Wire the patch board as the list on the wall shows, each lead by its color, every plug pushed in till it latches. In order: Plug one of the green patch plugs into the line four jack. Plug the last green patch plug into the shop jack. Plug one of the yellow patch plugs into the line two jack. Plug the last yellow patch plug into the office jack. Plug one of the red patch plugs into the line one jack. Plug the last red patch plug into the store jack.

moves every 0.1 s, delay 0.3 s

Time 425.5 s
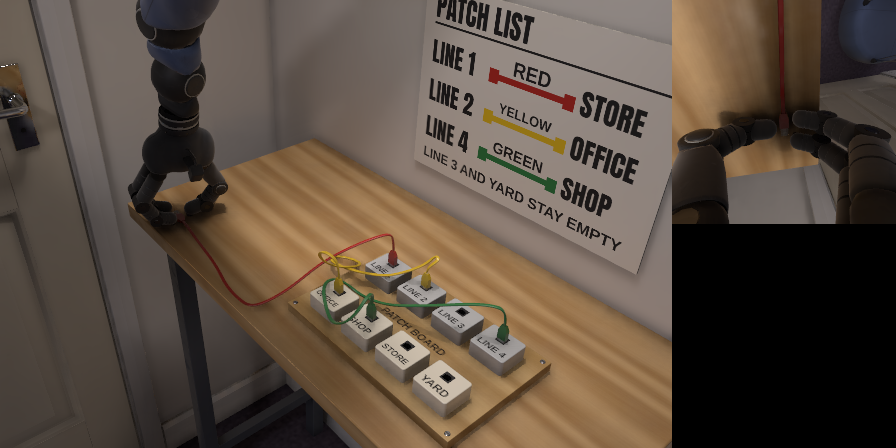C534 R434649480485598512411492455017t500480658i515519660m485519660e490490401

R498501500
R498501500
R499498499i500500501
R500498499t500500501
Ri500500501
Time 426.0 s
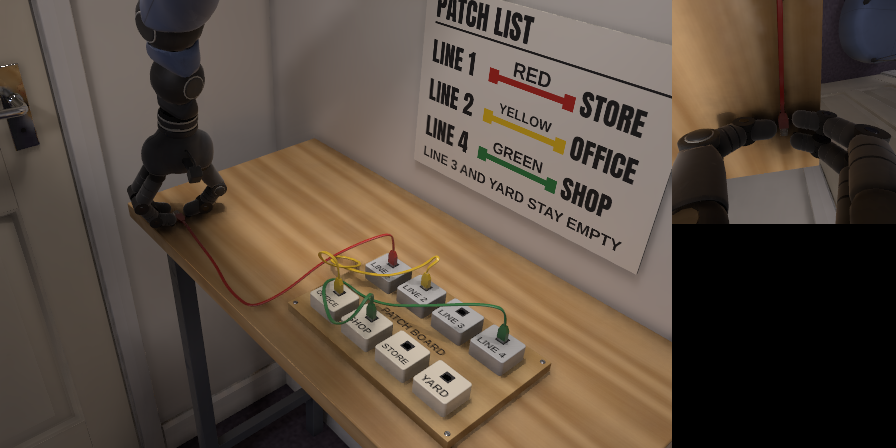C534 R434650481485598512411492455016t500480658i515518659m485519660e489490402

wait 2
Ri500500501
Rt500505500i500495501m500495500
Ri500495500
R500500499t500505500i500495500m500495500
R500500499500500500500t500504500i500495500m500495500
Rt500503500i500496501m500495500
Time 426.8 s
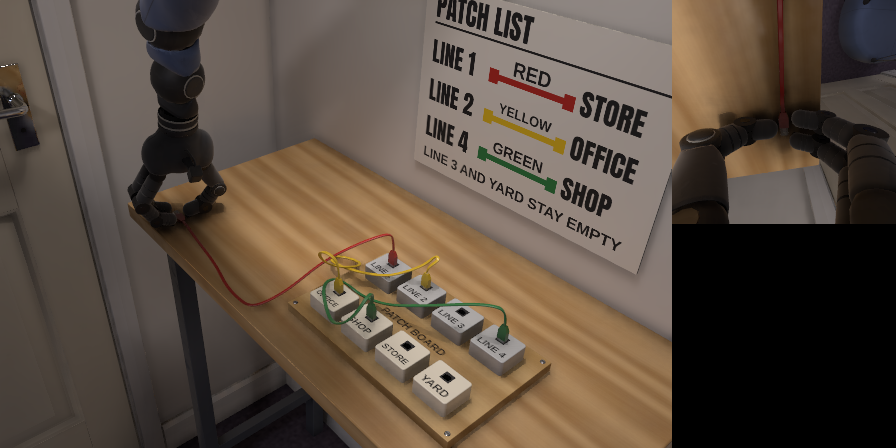C534 R434650481485598512411492455009t500484659i515515660m485515660e489490402

Rt500499499i500501500m500499499
R499500499t500502498i500499499m500498498
Rt500503497i500498498
R499498499t500502499i500499500
R499498499t500502499i500498500m500498499
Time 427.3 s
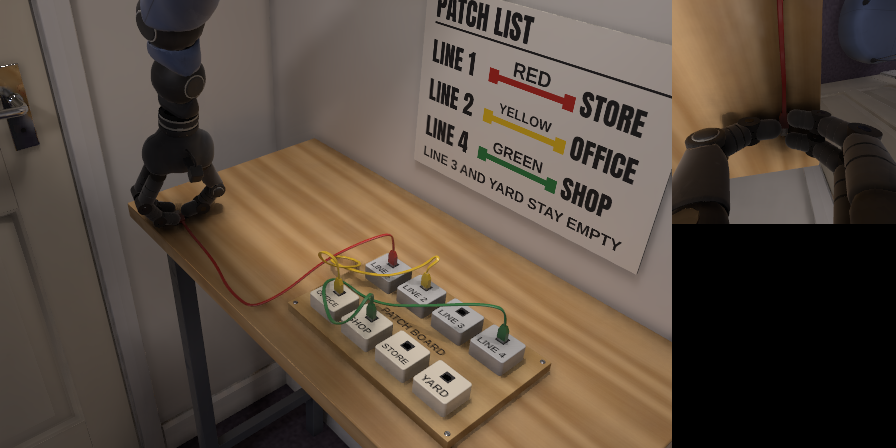C534 R434650481485598512411492455006t500485659i515513659m485513660e489490402

Rt500503499
Ri500497499
R499498499m500497499
R499497499t500504498i500496499
R499496500
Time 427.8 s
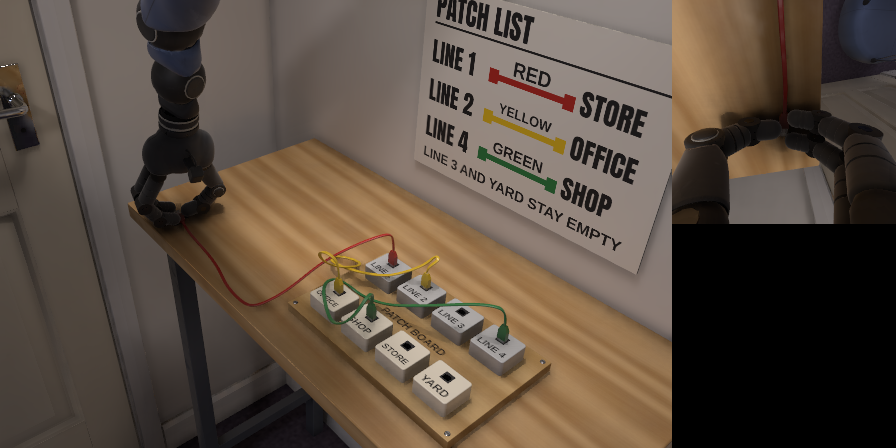C534 R434650481485598512411492455005t500486658i515513660m485512660e489490402

R498496500t500505497i500495498m500496498
R498496499t500506497
R499495499
R499494499
R499492499
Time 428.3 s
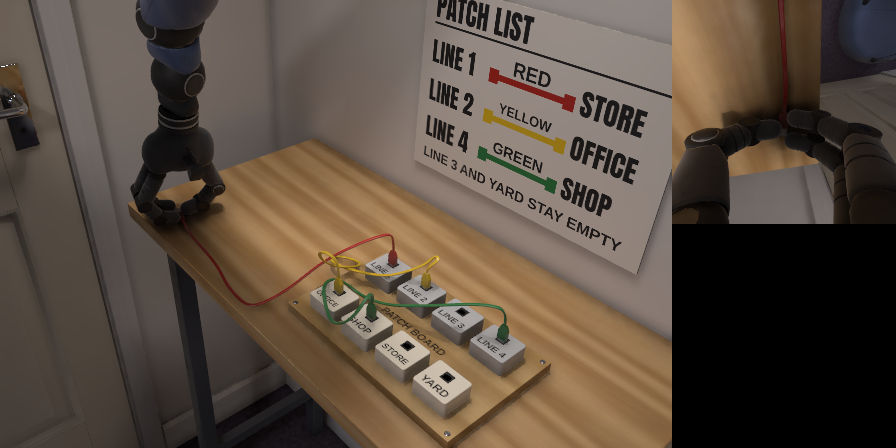C534 R434648481485598512411492455004t500486659i515513660m485512660e489489401

R499491500
R499489500
R498490499
R498493499
R499497499
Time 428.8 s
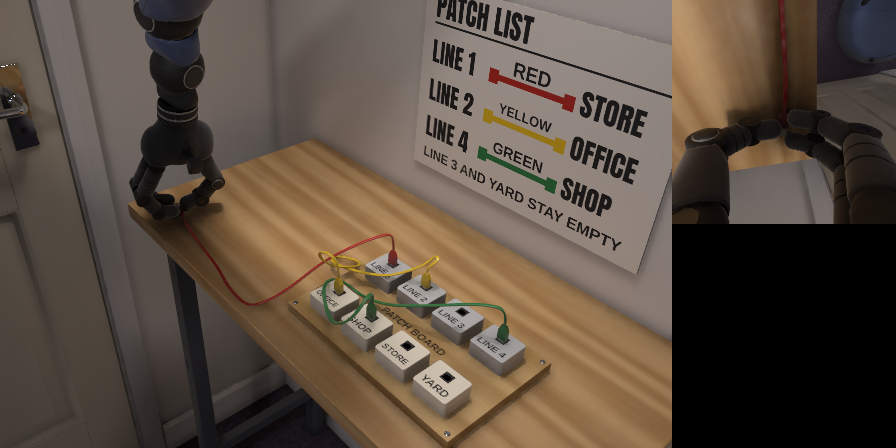C534 R434645481485598512411492455004t500486659i515513660m485512660e489487399

hold
hold
hold
R502493497
R506486493
R511479490499503500500
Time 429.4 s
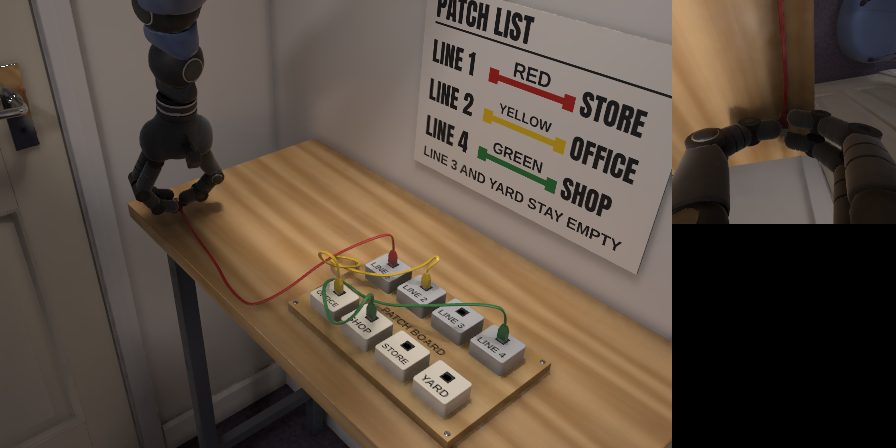C534 R434643481485598512411492455004t500486659i515513660m485512660e489486398

R514475488499507499500
R518472485499510498500
R521471481498513498500i500494497m500496499
R524474476498516499500
R527478473498518498500
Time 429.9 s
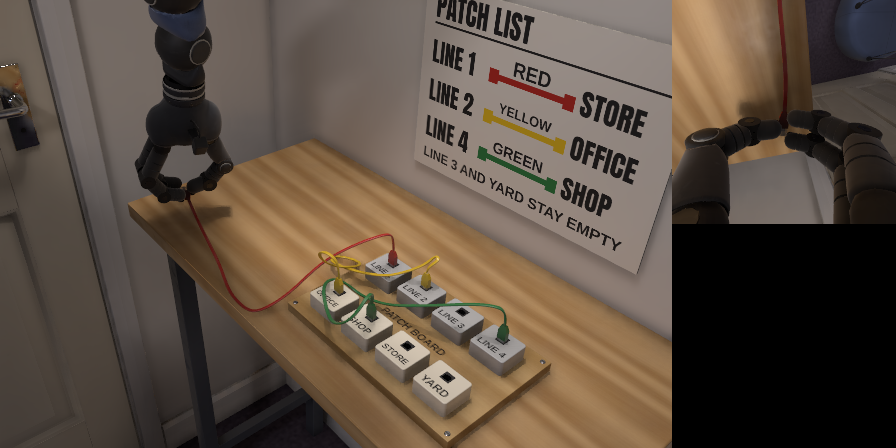C534 R443631474488598513406493466004t500486659i515513660m485512660e492482385

R528483470497519498500
R528487470497519498500
R528491469496520498500
R528493468496521498500
R528493468496521498500
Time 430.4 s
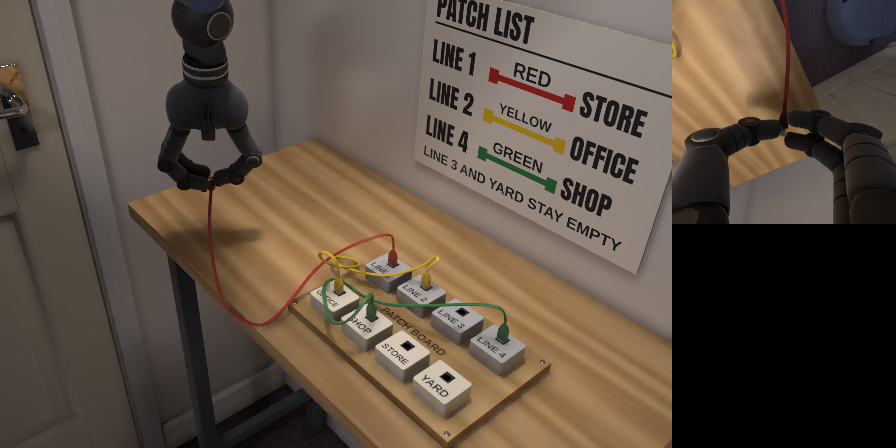C534 R458622458494599513400494500004t500485659i515513660m485511660e498481361

R528494468496521498500
R528495468496522498500
R528495468496521499500
R528495467496521499500
R527497465496520499500e499501471
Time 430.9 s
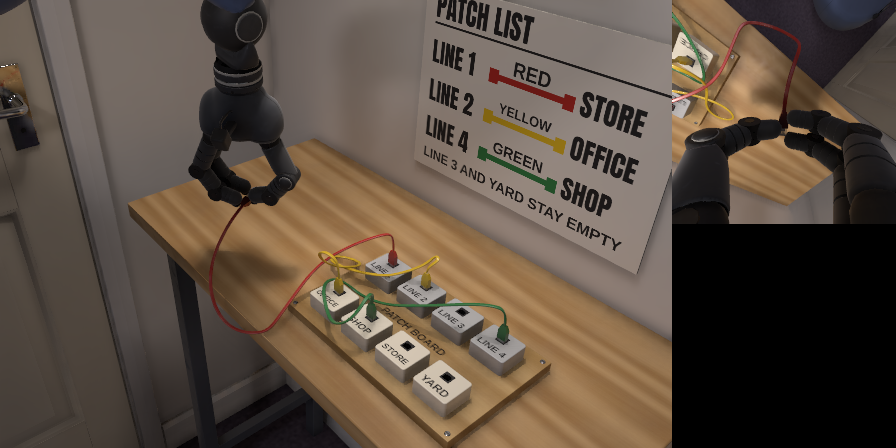C534 R473619443499600509407496536004t500485659i515513660m485511660e503487341

R527498463496519499500e493490473
R527498463496518500500e492490472
R526499462497517500500e493495470
R525501462497514500500e493494470
R524502461498510500500e490491474
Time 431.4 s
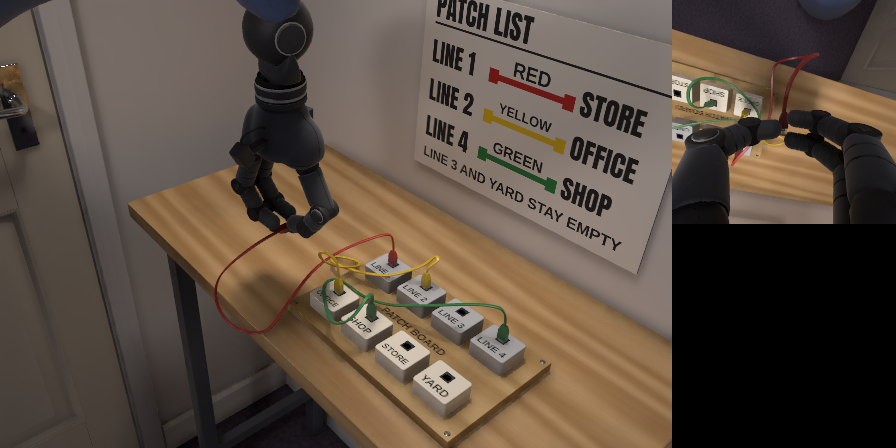C534 R488618423500600503426498568004t500485659i515513660m485511660e501486323

R523503462498506499500
R521504463
R520506464
R519509467
R517513470
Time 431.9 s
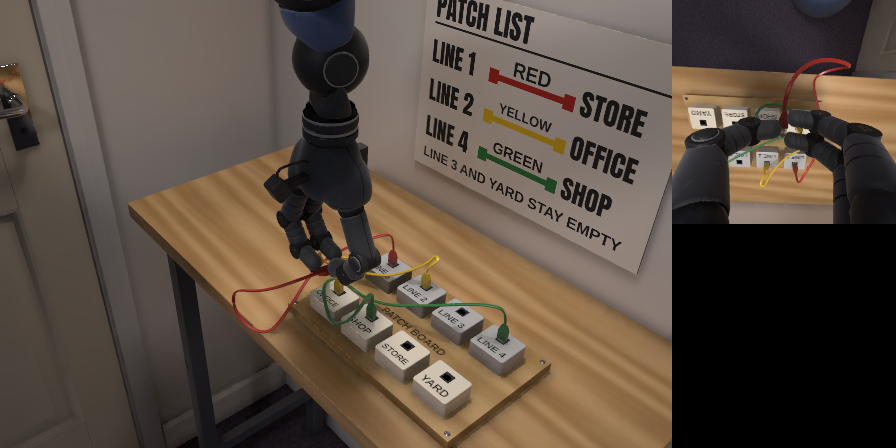C534 R502621402500600500439500579004t500485659i515513660m485511660e495481307

R514519475
R510522482
R505522488e504504507
R503520491e504502509
R501514494i500495498m500495497
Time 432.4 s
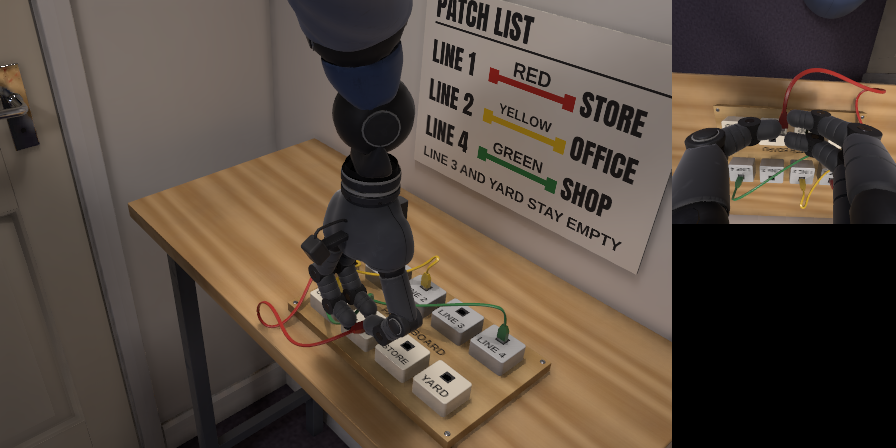C534 R511631387500600500439500579004t500485659i515513660m485511660e492480300

R500508496
R500503497
R499500499
hold
hold
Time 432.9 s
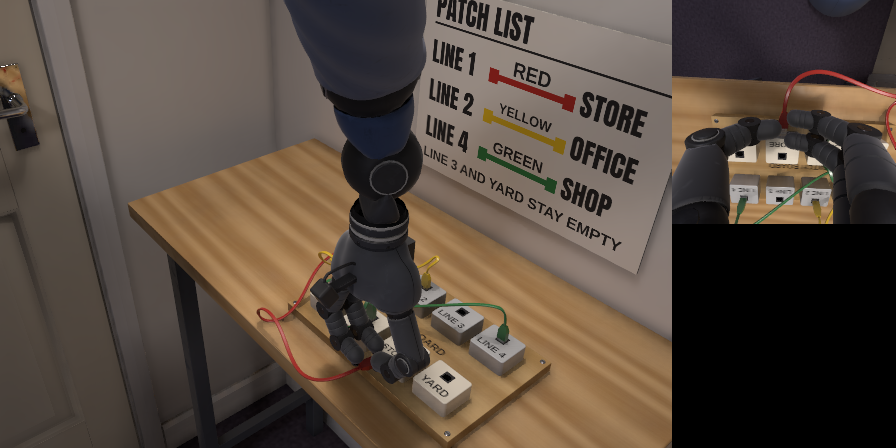C534 R512638385501600500439500579004t500485659i515513660m485511660e493481303

hold
hold
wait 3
R500500500
R502501501
R502501501
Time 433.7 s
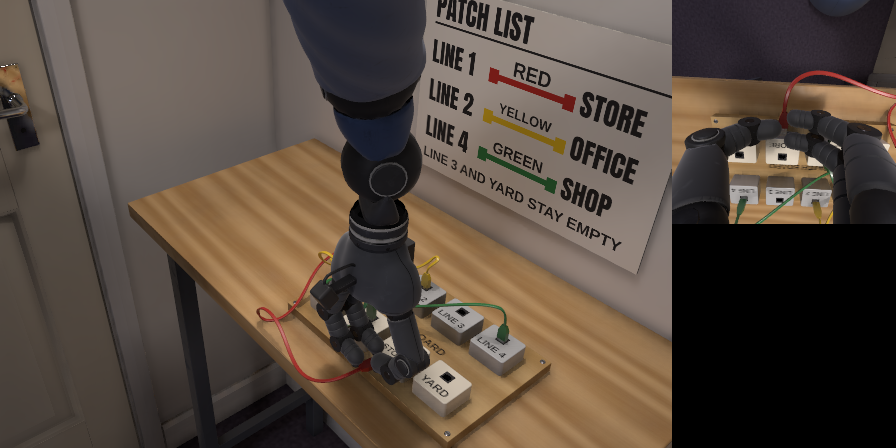C534 R512638385501600500439500579004t500485659i515513660m485511660e494481303

R502500501
R502500502
R501500502
R500500500
R499500499
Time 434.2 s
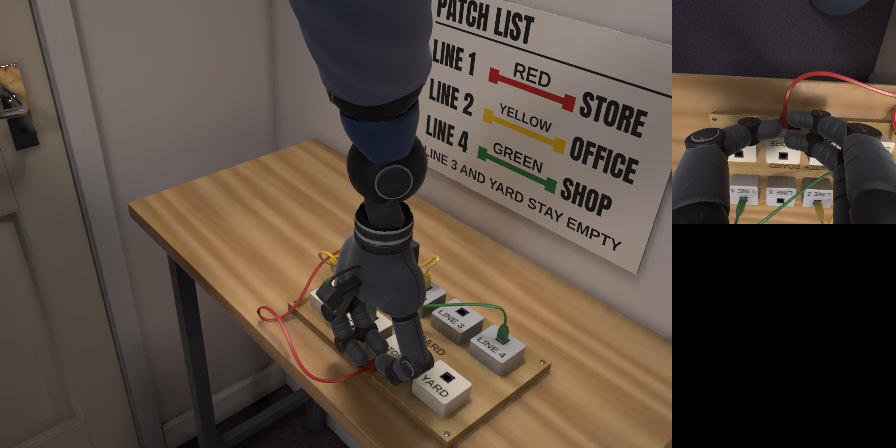C534 R514639386501600500439500579004t500485659i515513660m485511660e495483304

R499500500
R499501500
hold
R499500499
R499498499
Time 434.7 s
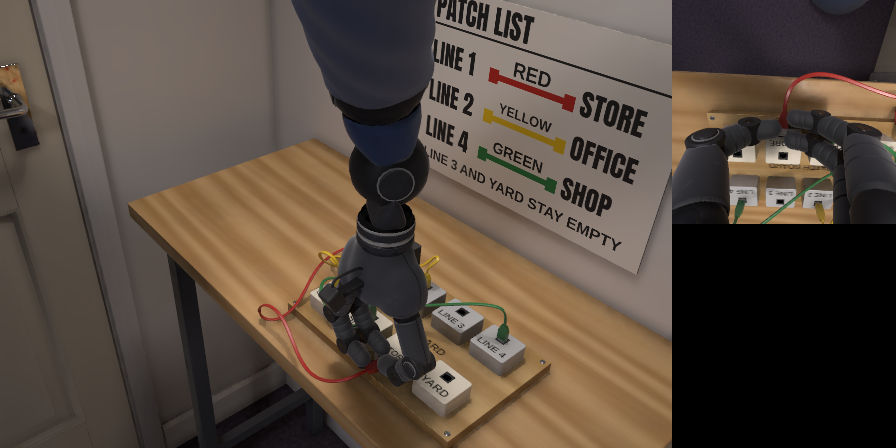C534 R514640386501600500439500579004t500485659i515513660m485511660e495484304

hold
hold
hold
hold
hold
hold
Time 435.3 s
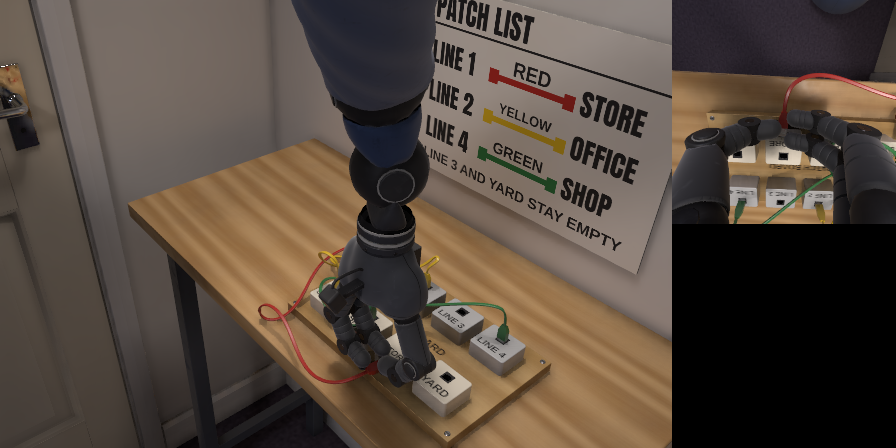C534 R514640386501600500439500579004t500485659i515512660m485511660e495484304

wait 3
R500499500
R501499501
hold
hold
R500498500
hold
R500497500
hold
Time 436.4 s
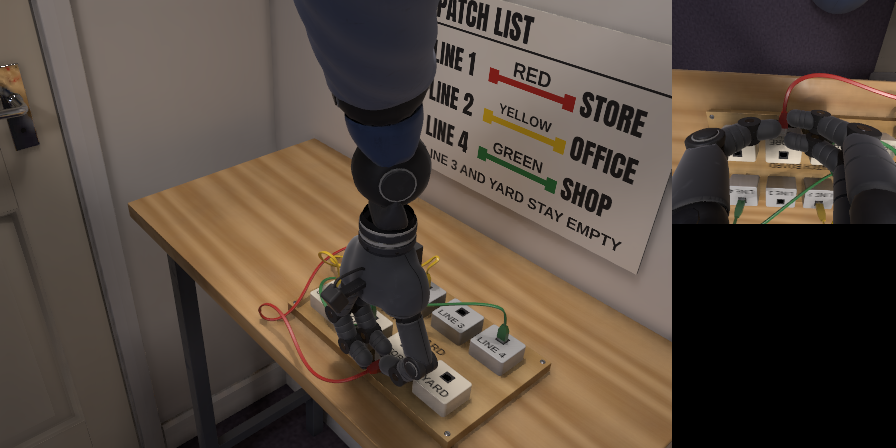C534 R515640387501600500439500579004t500485659i515512660m485511660e496484304

R500497501
R500496501
hold
R501496501
R501496501
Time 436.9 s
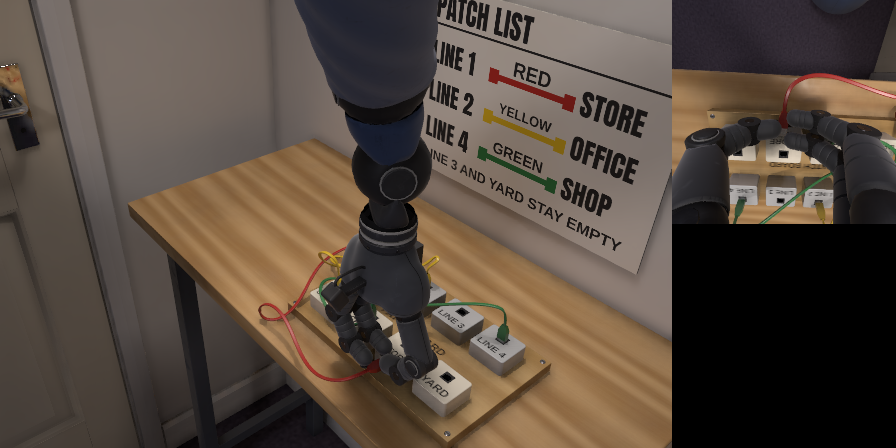C534 R515639387501600500439500579004t500485659i515512660m485511660e495484304

R501495501
R501495501
R501495501
R501495501
R502495501
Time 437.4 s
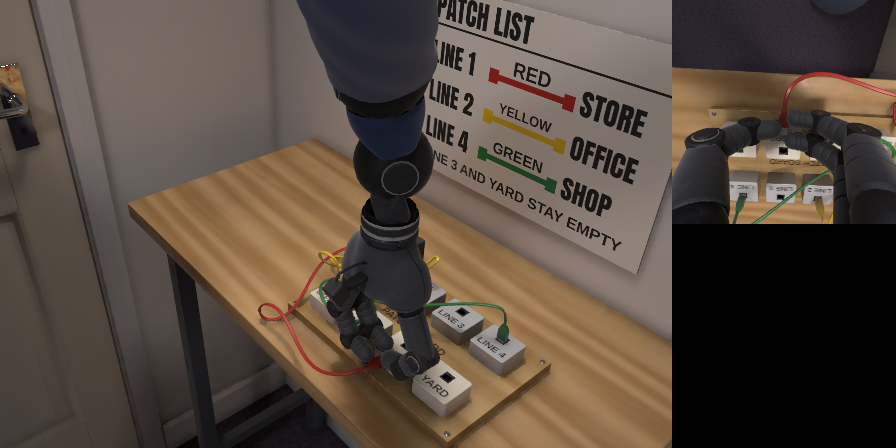C534 R515638387501600500439500579002t500486659i515513660m485508658e495483304

R502495502
R501496501
R500496501
hold
hold
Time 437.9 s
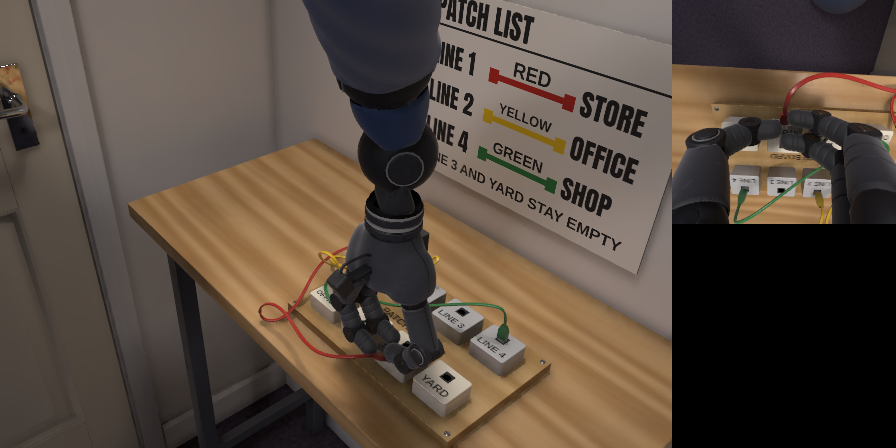C534 R516636388501600500439500579001t500486659i515513660m485507658e495483304

R499498499
hold
hold
R499498500
hold
R498498498
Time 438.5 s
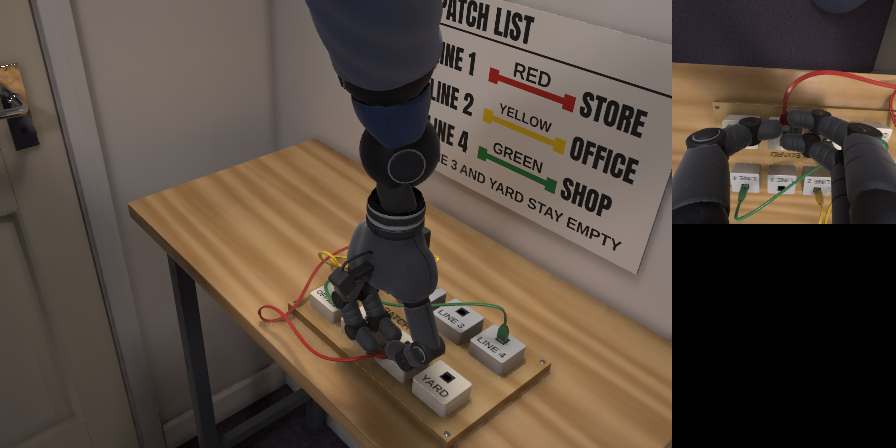C534 R517636388501600500439500579001t500486659i515513661m485507658e495482304

R496498497500501500500
R495498497500503500500
R496500497500503501500
R497502497500503501500
R498504498500504500500
R499504499500504500500
R499504499500503500500
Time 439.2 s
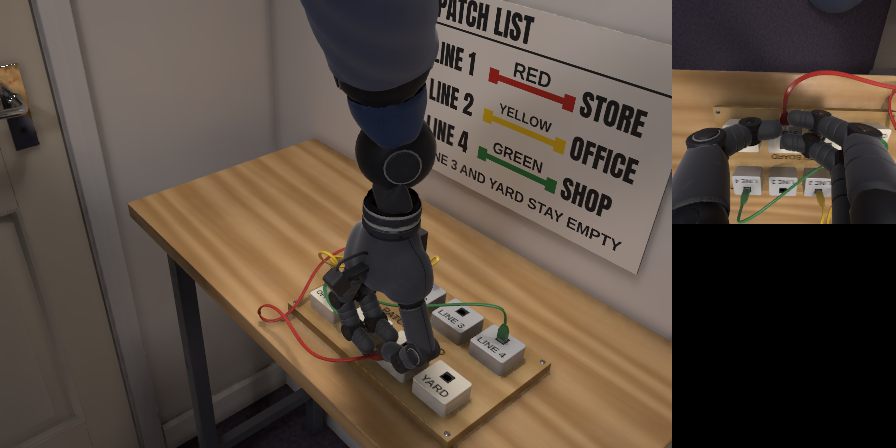C534 R515636387500600500442500581001t500486659i515513661m485507658e494483303

R499504499500503500500
R499504500
R499502500500501500500
hold
hold
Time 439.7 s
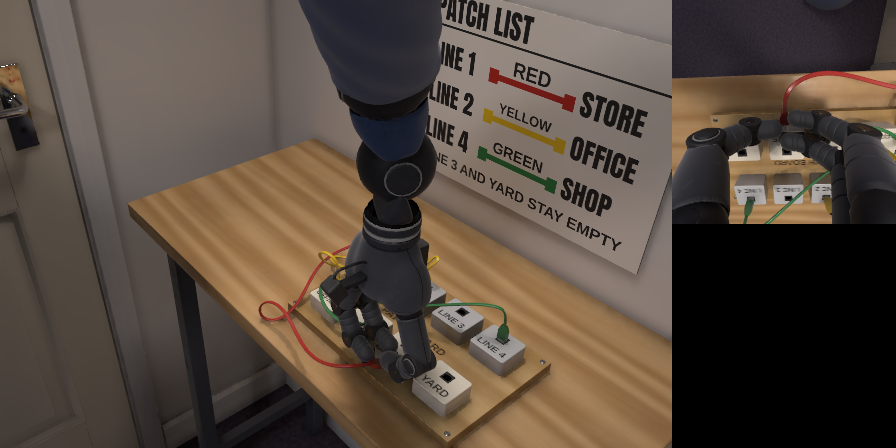C534 R515640387500600500447500585001t500486659i515513661m485507658e496485304

hold
hold
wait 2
R500499500
hold
R500498501
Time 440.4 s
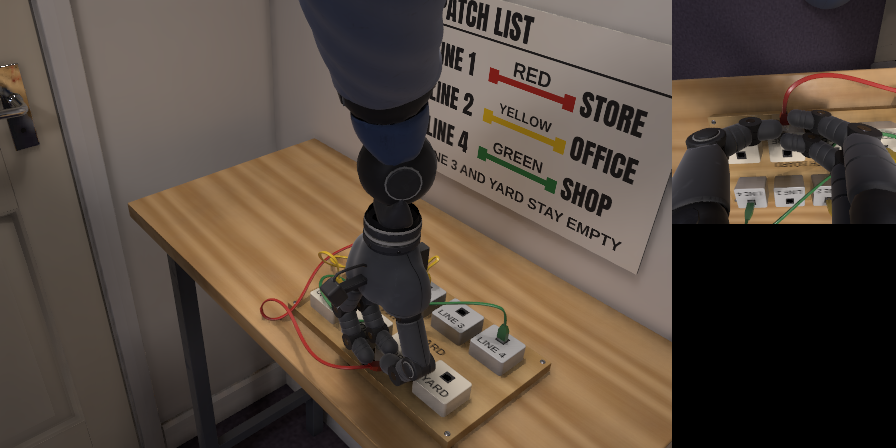C534 R515640387499600500447500585001t500486659i515513661m485507658e496485304

hold
R499498500
R499497499
R500496500
R500496500
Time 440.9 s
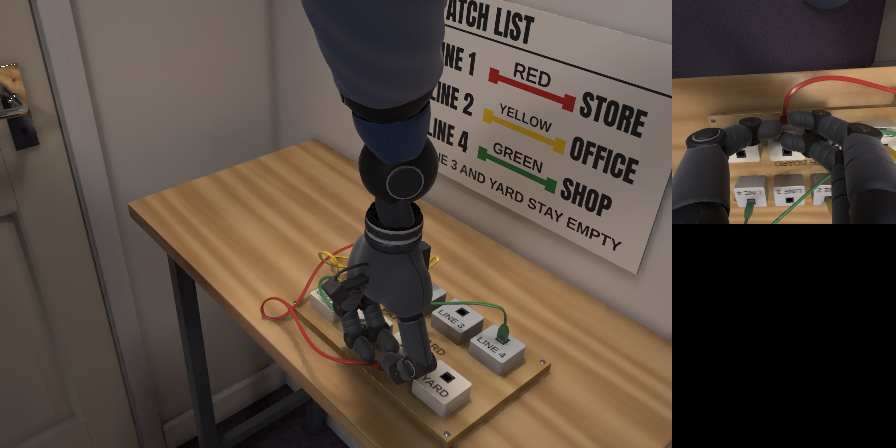C534 R516640387499600500447500585001t500486659i515513661m485507658e496485304

R500496501
R501495501
R501495501
R501495501
R502495501
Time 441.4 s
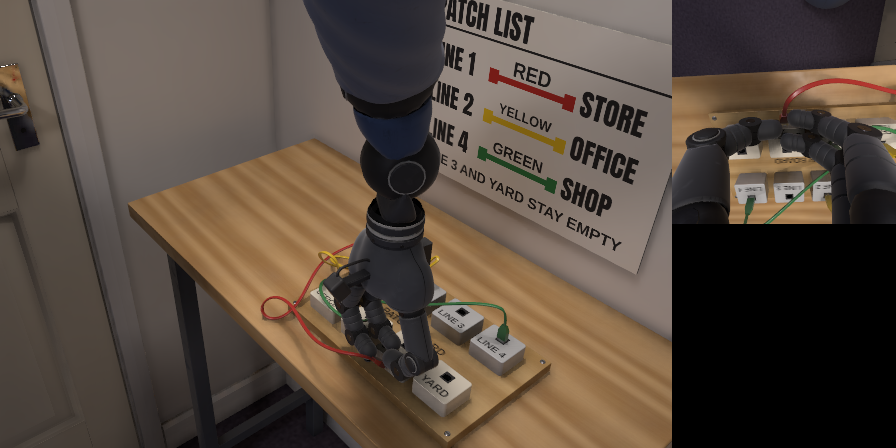C534 R517638388499600500447500585001t500486659i515513661m485507658e496485304

R502495501
R502496501
R501497501
hold
hold
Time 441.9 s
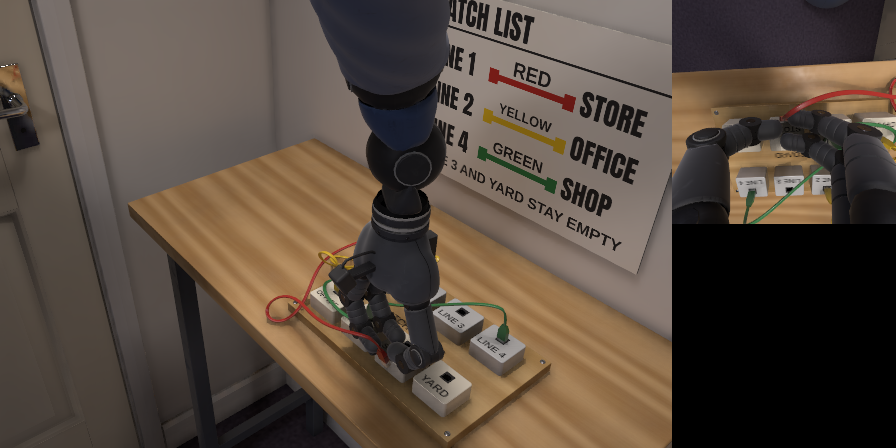C534 R518637389499600500447500585001t500487659i515513661m485507658e496484304

hold
hold
hold
R499495499t500510494i500490495m500497498
R499492499t500513492i500487493m500494497
R500490501499500501500t500514491m500494497
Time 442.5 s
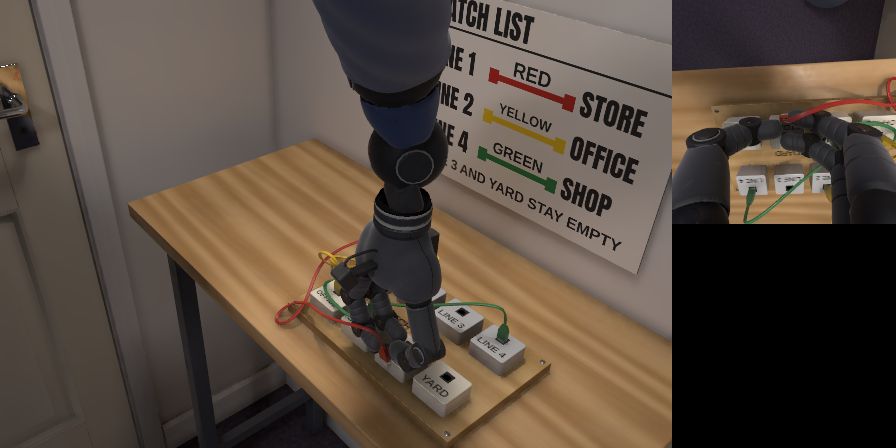C534 R518637389499600500447500585001t500487659i515513661m485507658e496484304

R503490503499500504500i500485492m500495498
R507493505498500506500t500514491
R508496506496500508500i500484492
R509498508495500509500m500497499
R509499508496500510500
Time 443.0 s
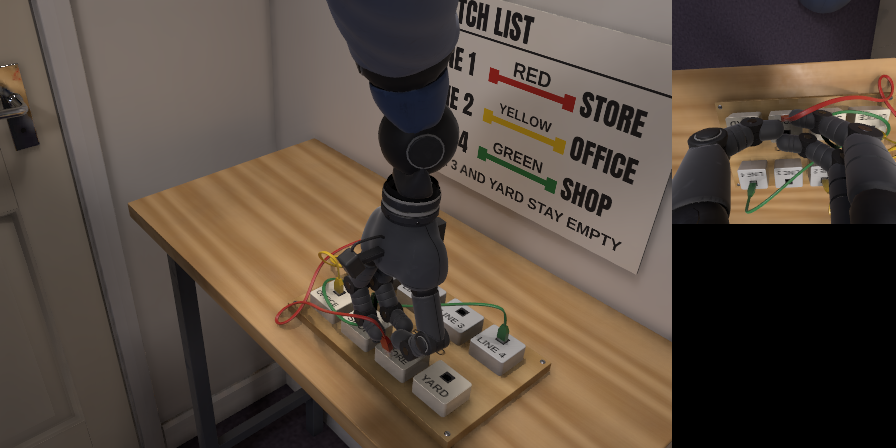C534 R520633391493600497447498585000t500488659i515515662m485502656e496484306

R509500507496500509500
R508501505496500507500
R505501504497500505500
R503501503499500503500
hold
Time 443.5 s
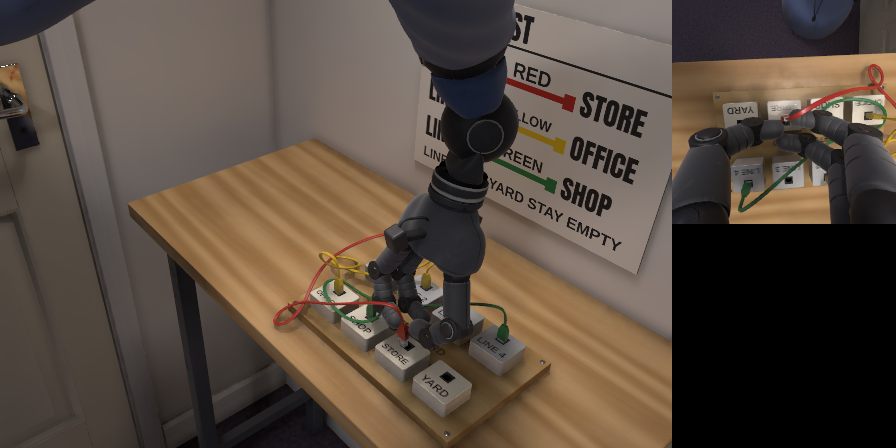C534 R525633394478597490448496585000t500489659i515515662m485501656e502492316

hold
hold
R500499500500501501500
R500501501499503502500
R500502500499503502500
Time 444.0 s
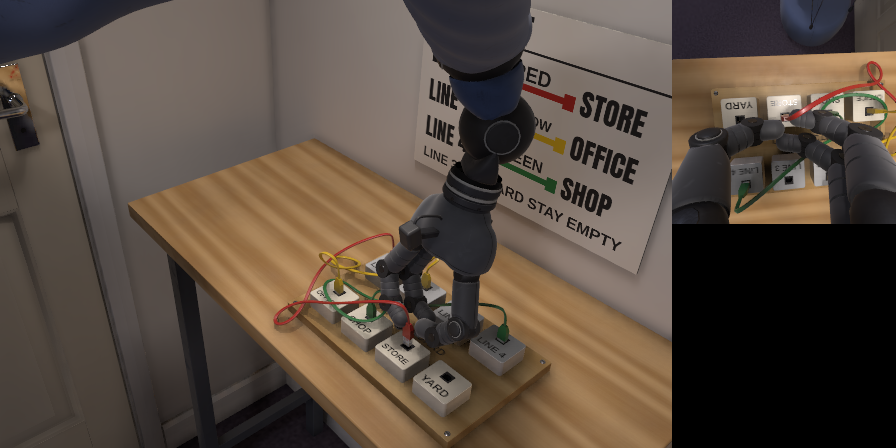C534 R526634395475596490448495585000t500489659i515515662m485501656e504494318

R499501499500503502500
R499499499
hold
hold
hold
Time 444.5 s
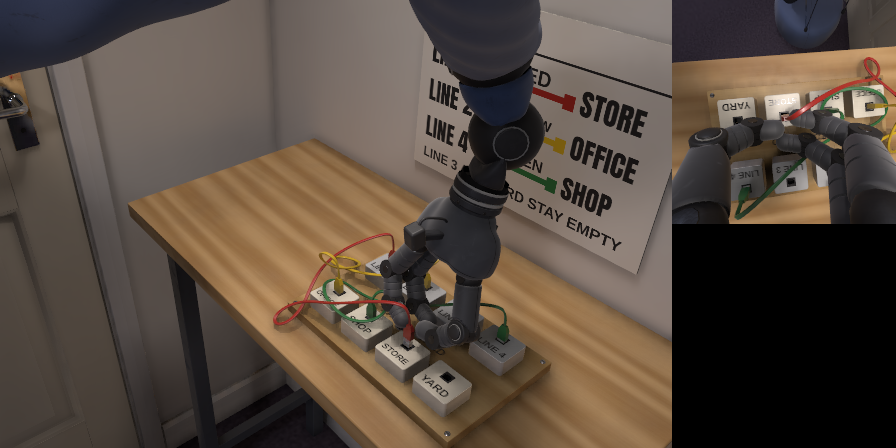C534 R526635396471595490452494587000t500489659i515515662m485501656e505496319

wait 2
R498499499
R498499498
R498499498
hold
R498499499
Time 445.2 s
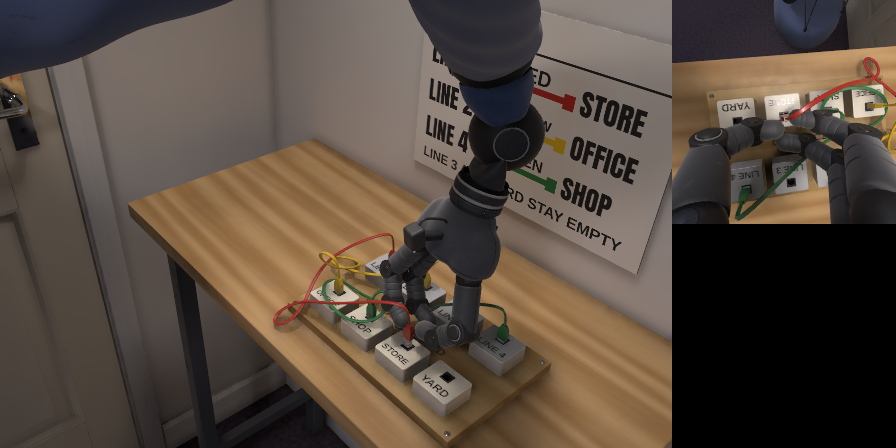C534 R526635395471595490452494587000t500489659i515515662m485501656e505496319

hold
hold
hold
hold
hold
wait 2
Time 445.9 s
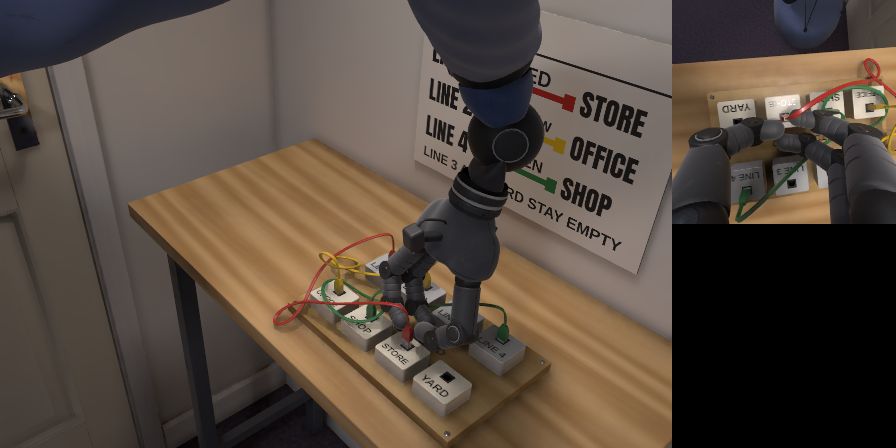C534 R526635395471595490452494587000t500489659i515515662m485501656e505496319

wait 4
R499499499
hold
R499499498
hold
hold
R499498499
hold
R499499499
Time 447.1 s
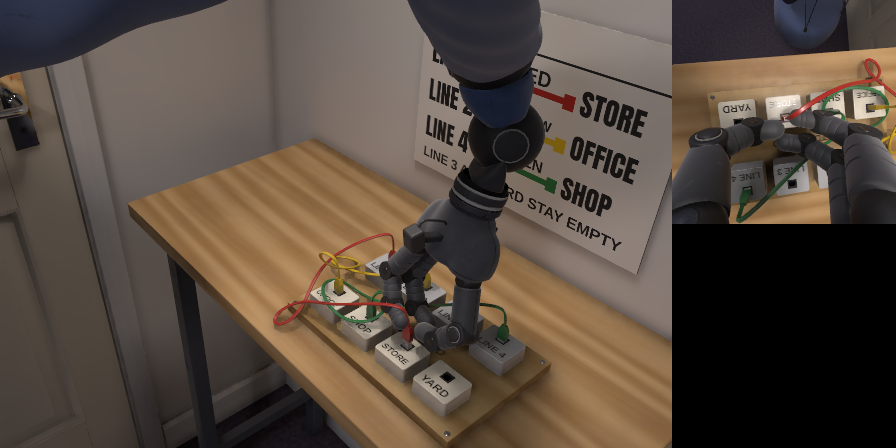C534 R526635395471595490452494587000t500489659i515515662m485501656e505496318

hold
hold
R499499500
hold
hold
hold
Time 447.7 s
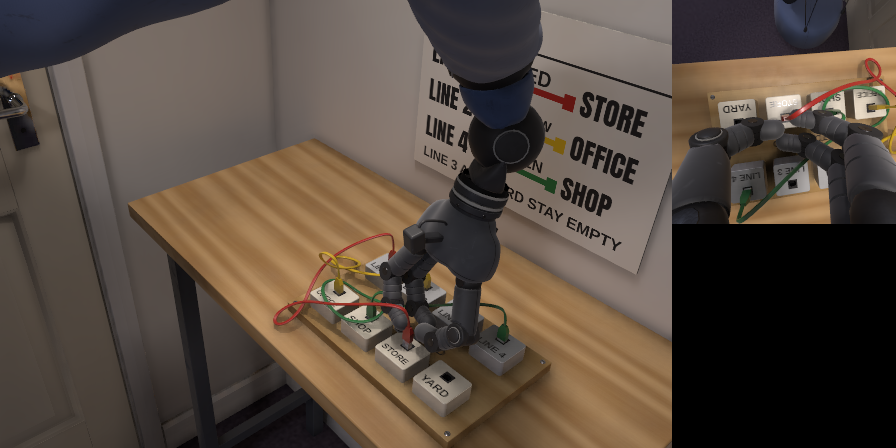C534 R526635395471595490452494587000t500489659i515515662m485501656e505496319

hold
R498500499
hold
R499501499
R499501499
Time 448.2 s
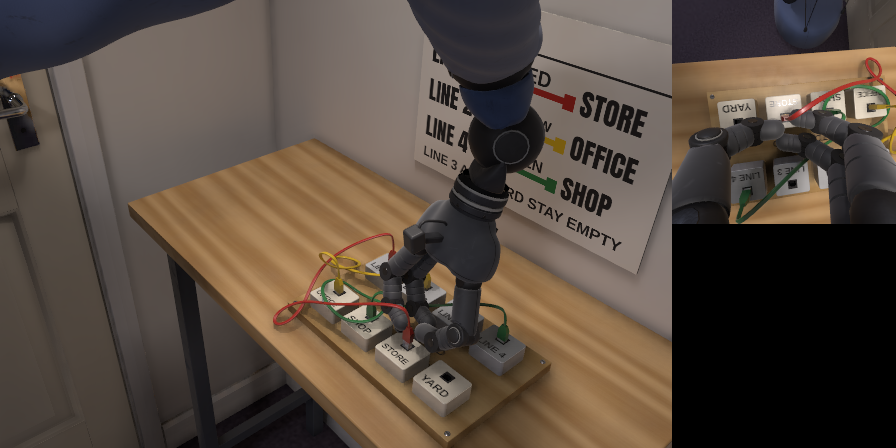C534 R526636395471595490452494587000t500489659i515515662m485501656e505496319

R499501499
R499500499
R498501499
R498501499
R499501499
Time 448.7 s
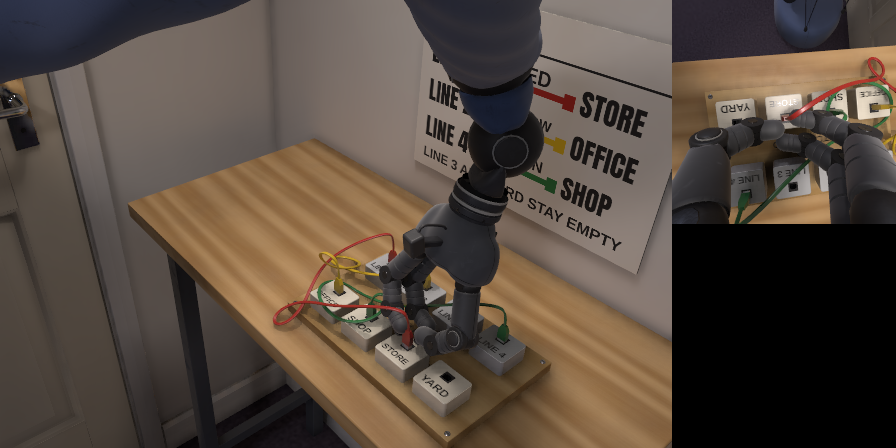C534 R526637395471595490452494587000t500489659i515515662m485501656e505497319

R499501499
R499502499
hold
R499499499
hold
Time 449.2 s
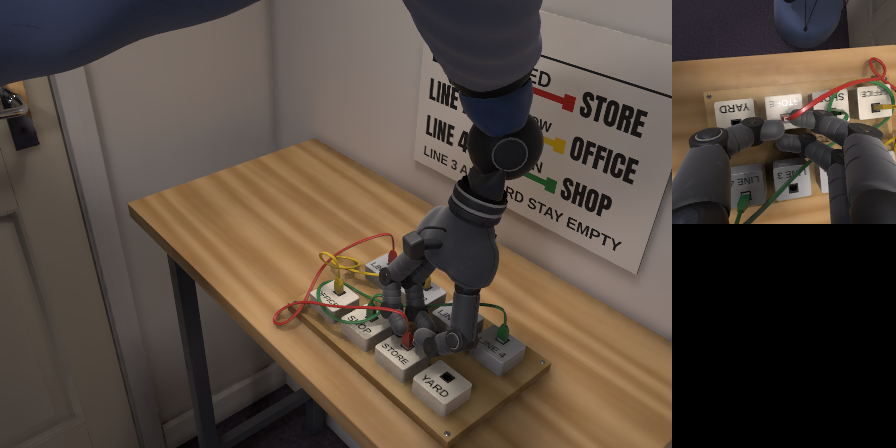C534 R526637395471595490452494587000t500489659i515515662m485501656e505498319

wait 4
R498498499
hold
R498497499
hold
hold
R498498499t500514491i500482491m500496498
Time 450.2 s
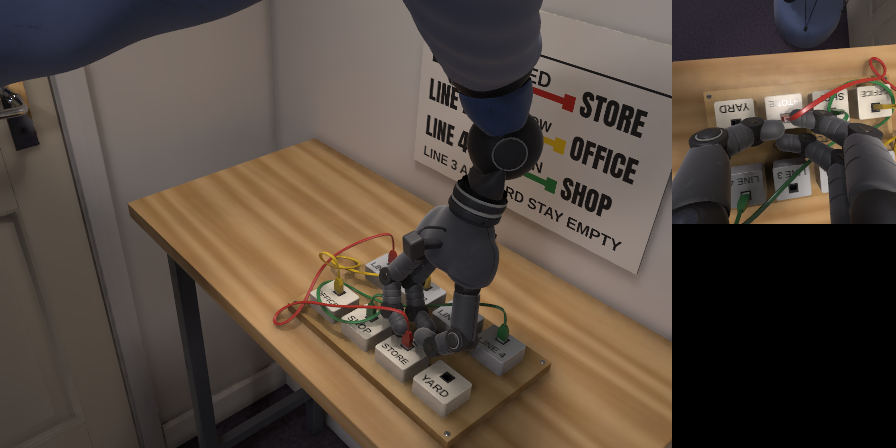C534 R526637395471595490452494587000t500489659i515515662m485501656e505497319

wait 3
Rt500512491i500484491m500497498
Rt500502497i500493494m500507501
Rt500488498i500507497m500518503
Rt500483501i500509498m500525504
Rt500481502i500512499m500521503
Rt500489502i500514500
Ri500512500
Rt500499500i500509500
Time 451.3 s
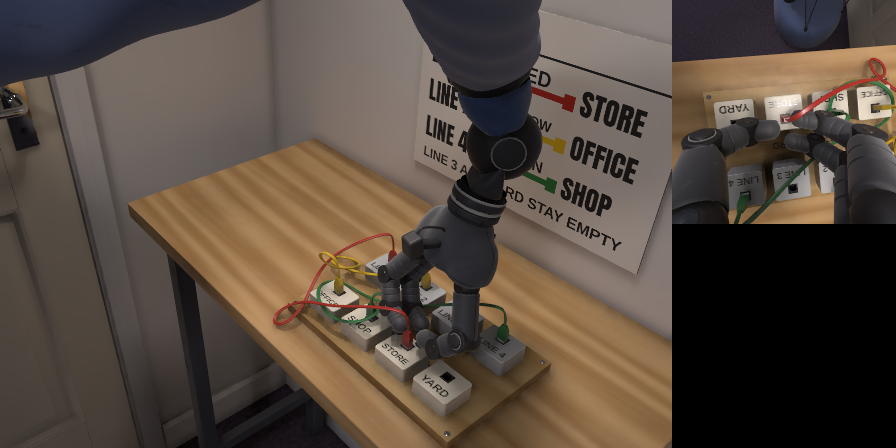C534 R526637395471595490452494587027t500474659i515522660m485523660e505497319

Rt500501499
Rt500501499i500502500
Ri500500501
Ri500499501
R500497500i500498500
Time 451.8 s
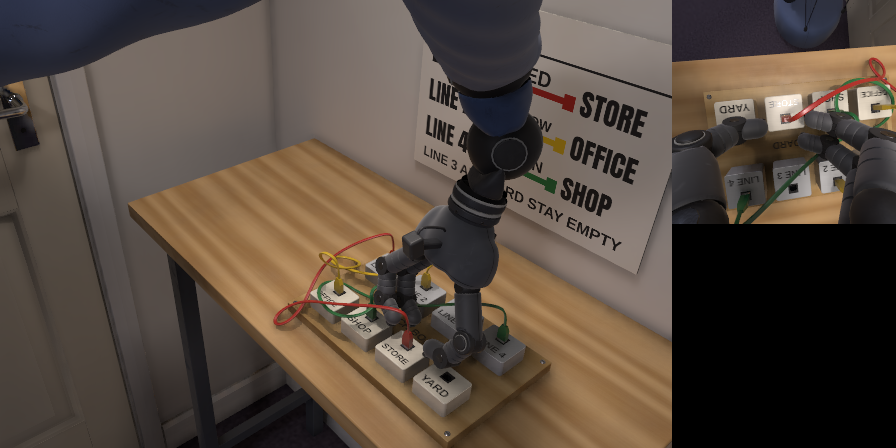C534 R526637395471595490452494587039t500470659i515534660m485528660e505497319

R500494500i500497500
R501490501i500497500
R502486502i500497500
R502482502
R501477501
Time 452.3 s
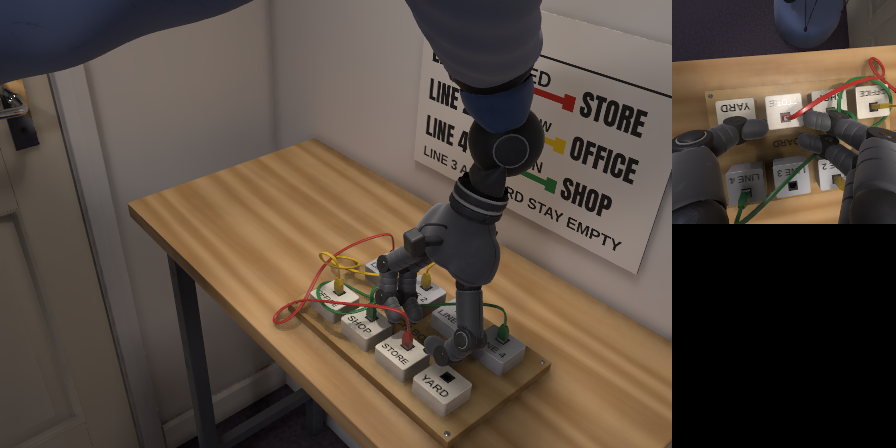C534 R526635395471595490452494587037t500470659i515530660m485528660e505497319

R500473500
R499469500501500499500
R499465499501500497500
R497461495502500493500
R494458492503500490500
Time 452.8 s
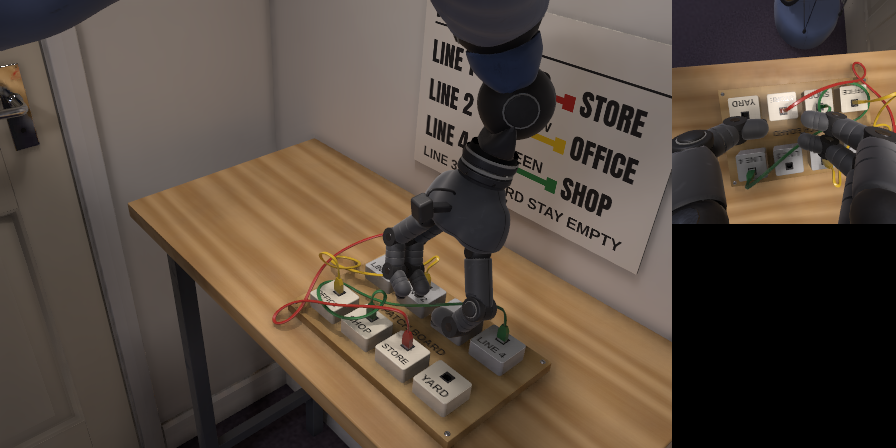C534 R528621396473596491452494587036t500470659i515529660m485528660e502489317

R491457486504500488500
R489459483504500488500
R489463483504500489500
R492468486503500492500
R494475489502500495500
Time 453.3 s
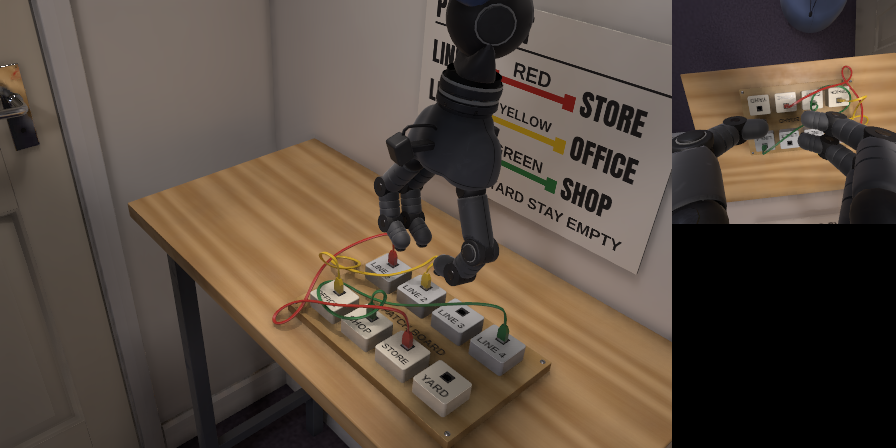C534 R525601391491600497451498587036t500470659i515529660m485528660e488473301

R496483493501500497500e488490491
R497492496
R498497499
hold
hold
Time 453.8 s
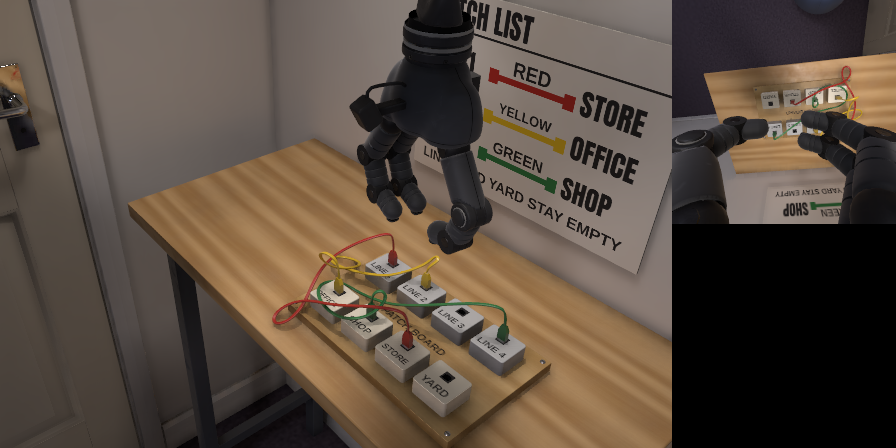C534 R522590386501600500451500587036t500470659i515529660m485528660e478465292

hold
hold
hold
hold
hold
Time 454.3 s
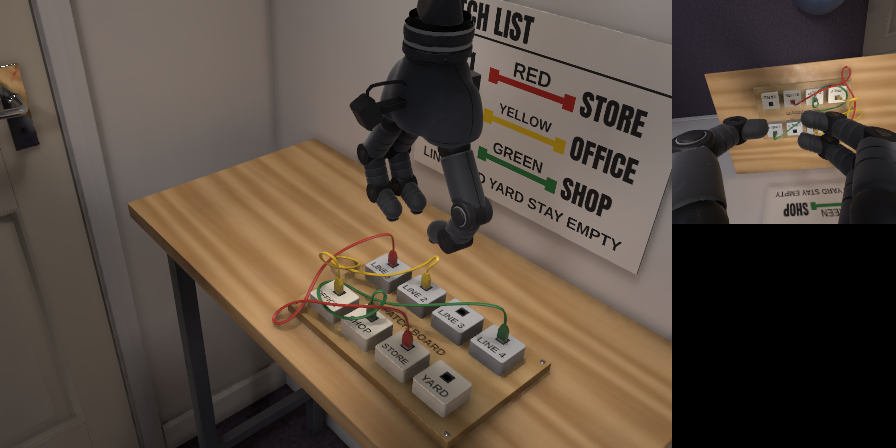C534 R522590386500600500451500587036t500470659i515529660m485528660e478465292

hold
hold
hold
hold
hold
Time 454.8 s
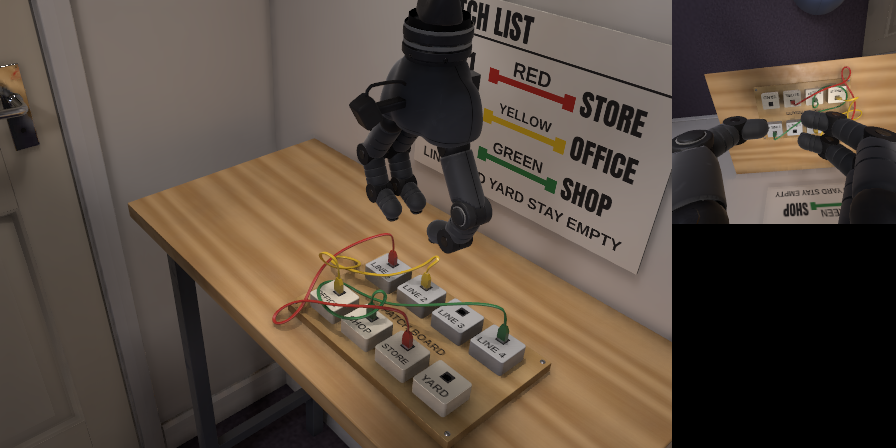C534 R522590386500600500451500587036t500470659i515529660m485528660e478465292

done
